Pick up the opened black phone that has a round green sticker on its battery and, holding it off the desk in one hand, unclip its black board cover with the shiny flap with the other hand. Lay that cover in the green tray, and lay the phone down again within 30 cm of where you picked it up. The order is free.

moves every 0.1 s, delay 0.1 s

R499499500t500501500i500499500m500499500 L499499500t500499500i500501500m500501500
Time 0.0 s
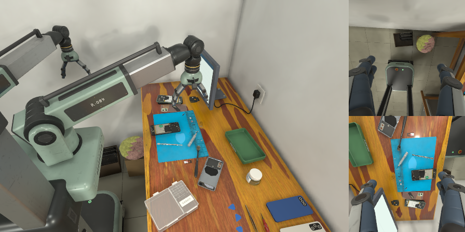C541 R515633429500600500401500485126t500425646i512574647m488574647e494578418 L353650515500600500599500515126t500575645i512426647m488426647e346591491

R498501501500507500500t500512500i500488500m500488500 L505502497499501498500t500488500i500512500m500512500
R495505502500517500500 L514507493499504495500i500512500m500512500
R492510505500532500500t500510499i500490499m500490499 L527514488497507490500t500490500i500511500m500511500
R488515507500547500500t500507499i500490499m500490499 L539520483496510486500t500493500i500511500m500511500
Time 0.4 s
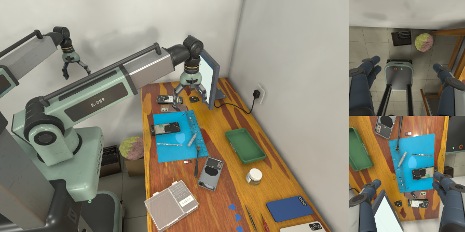C541 R514635429500600500400500504107t500437646i512561647m488561647e493580418 L358652512505600498599495511108t500563646i512438647m488438647e348593489

R486518508500557500500t500506500i500491500m500491500 L546524479495511483500t500494500i500511500m500511500
R486519509500561500500t500506500i500495500m500495500 L550525476495512481500t500494500i500511500m500511500
R486519509500561500500t500503500i500499500m500499500 L551523474495512480500t500494500i500511500m500511500
R486519509500561500500t500507501i500490500m500490500 L551520473496511479500t500493500i500511500m500511500
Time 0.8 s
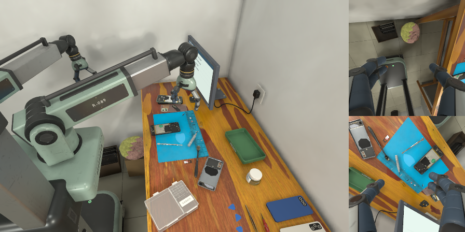C541 R510642432500600500429500570092t500444646i512554647m488554647e488586420 L376661504526596490596473497087t500556646i512452647m488452647e352603486

R485519509500562500500t500501500i500498500m500498500 L550518472496511479500t500492500i500511500m500511500
R485519509500562500500t500505500i500495500m500495500 L551516470496510478500t500491500i500512500m500512500
R486519508500562500500t500500499i500503500m500503500 L551514469495509477500t500491500i500511500m500511500
R486520508500562500500 L550512467495508476500t500491500i500505500m500505500
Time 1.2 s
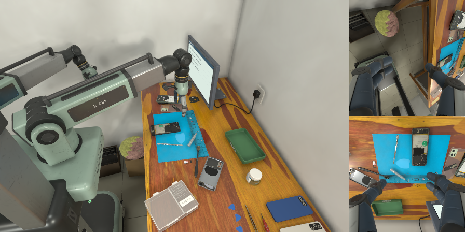C541 R505650436500600500498500600083t500448646i512549647m488549647e483592423 L396667493549585480585448487063t500545646i512465647m488465647e357614482

R486519509500562500500 L550509466496507475500t500491500i500504500m500504500
R485519509500562500500 L549506465496506474500t500489500
R485519509500562500500 L549503465496505473500t500491498i500510498m500510498
R485519509500562499500 L549501464495503472500t500495499i500501499m500501499
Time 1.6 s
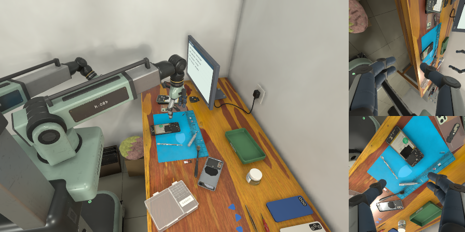C541 R500657439500600500569500573087t500447645i512551647m488551647e479598425 L415670480571564471563424484046t500534646i512471647m488471647e362627475

R486519509500562499500 L547498464494500470500
R486519509500562500500 L545495465494498469500i500496501m500496501
R486520508501561500500 L540493468494494468500
R486520508501561500500 L535493472493491468500
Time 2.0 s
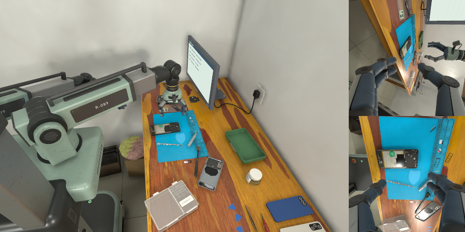C541 R495665442500600500600500504087t500447645i512551647m488551647e475604427 L433668468590532469530405490046t500532645i512469647m488469647e367642465

R485521509500562500500 L527493478493490472500
R485522509500562500500 L519495485494491478500
R485525509500562500500 L511496491496493486500
R486528509500562500500 L505498496
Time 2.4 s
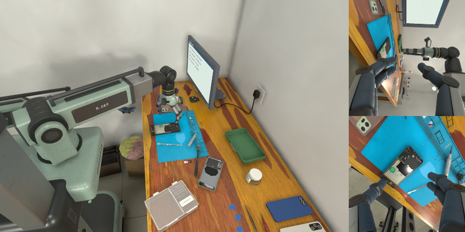C541 R489675446500600500567500426087t500447645i512551647m488551647e470611429 L442665461598501479501400500046t500532645i512469647m488469647e370655455

R487526508500555500500
R490522506500545500500
R493513504500529499500 L499499500
R496506502500515500500
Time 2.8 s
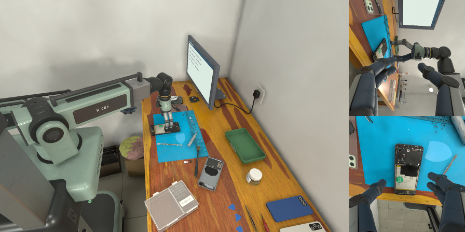C541 R486682448500600500525500403087t500447645i512551647m488551647e467618431 L442665461598500480500400500046t500532645i512469647m488469647e370655454

hold
hold
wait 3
R499498500 L499498500
L498498500
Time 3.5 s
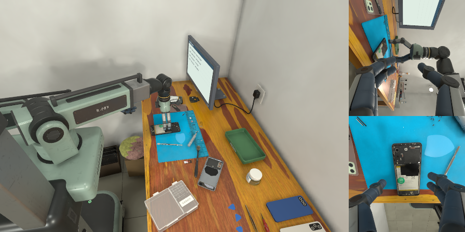C541 R486683448500600500520500402087t500447645i512551647m488551647e467618431 L442665461598500480500400500046t500532645i512469647m488469647e370655454

hold
R499498500
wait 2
R499500500
R499504500
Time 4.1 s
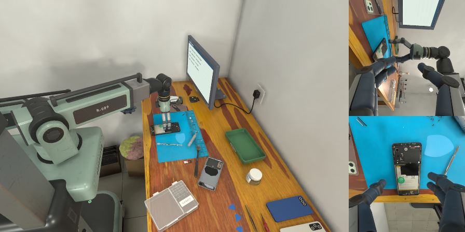C541 R486682448500600500520500402087t500447645i512551647m488551647e467618431 L441665461598500480500400500046t500532645i512469647m488469647e370655454

R499509499500501500500
R499515499
R499518499500502499500
R499518499
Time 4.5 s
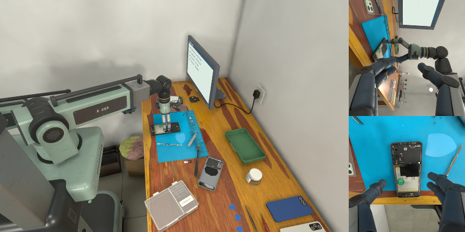C541 R485686447499600500519500402087t500447645i512551647m488551647e467622431 L441665461598500480500400500046t500532645i512469647m488469647e370655454

R499515499
R499511500500500500500
R499508500
hold
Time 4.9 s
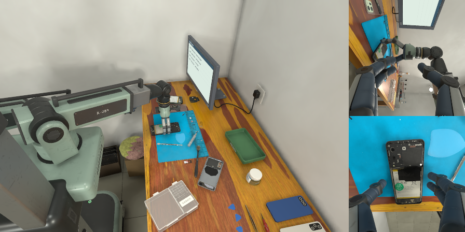C541 R485692447500600500518500402087t500447645i512551647m488551647e467626431 L442665461598500480500400500046t500532645i512469647m488469647e370655454

hold
hold
Rt500507500i500495500m500495500
hold
Ri500495500m500495500
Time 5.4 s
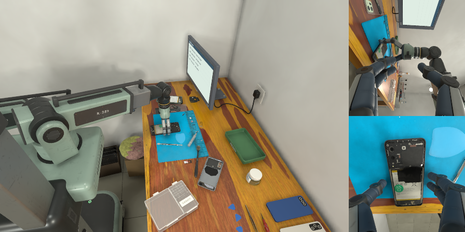C541 R485693447500600500518500402079t500452645i512548647m488548647e467627431 L442665461598500480500400500046t500532645i512469647m488469647e370655454

Ri500495500m500495500
Ri500495500m500495500
Rt500501500i500495500m500495500
Rt500503500i500495500m500495500
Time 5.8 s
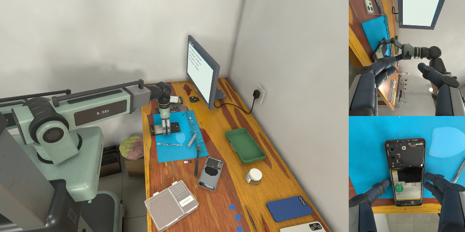C541 R485693447500600500518500402072t500454645i512543647m488543647e467627431 L442665461598500480500400500046t500532645i512469647m488469647e370655454

Rt500503500i500495500m500495500
Rt500505500i500495500m500495500
Rt500505500i500495500m500495500
Rt500505500i500495500m500495500
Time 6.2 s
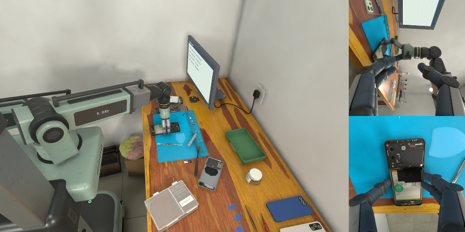C541 R485693447500600500518500402062t500459645i512539647m488539647e467626431 L441665461598500480500400500046t500532645i512469647m488469647e370655454

Rt500505500i500495500m500495500
Rt500505500i500495500m500495500
Rt500505500i500499500m500500499
Rt500505500m500501500
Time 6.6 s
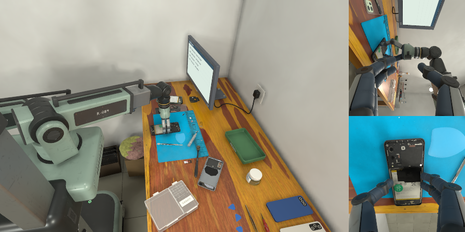C541 R485693447500600500518500402055t500464645i512536647m488536647e467626431 L441665461598500480500400500046t500532645i512469647m488469647e370655454

Rt500505500
Rt500500501
Rt500514497i500488498m500488498
Rt500529490i500475495m500476495
Rt500540481i500466490m500466490
Rt500540482
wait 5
R500499500
hold
R500498500
R499497500
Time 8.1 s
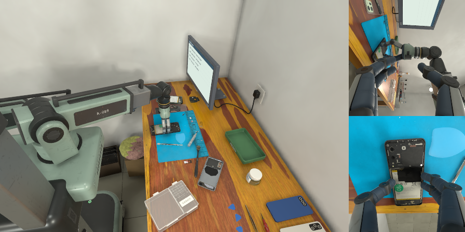C541 R485693447500600500518500402053t500467646i512537647m488538647e467626431 L441665461598500480500400500046t500532645i512469647m488469647e370655454

R499496500
R499494500
R499491500
R499487500
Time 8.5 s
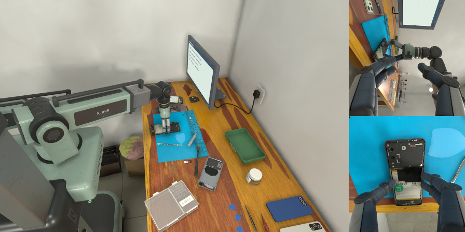C541 R485692447500600500518500402053t500467646i512537647m488538647e467625431 L442665461598500480500400500046t500532645i512469647m488469647e370655454

R499481501500499500500
R499475502500496500500
R499474505500490500500
R498477507500483500500
